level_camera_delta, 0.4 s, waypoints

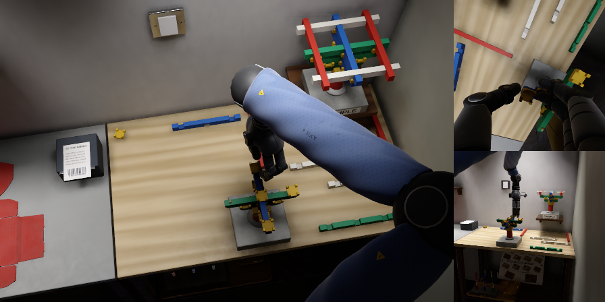R 76 1139 572, 2 100 -7, 51 -7 -86, 32, tips 0 -28 177, 15 26 178, -15 27 178. Base. Camera 1343, -1 88 47, 100 1 0

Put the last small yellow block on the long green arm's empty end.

R499485500500500500501t500499500i500501500m500500500 B500500500
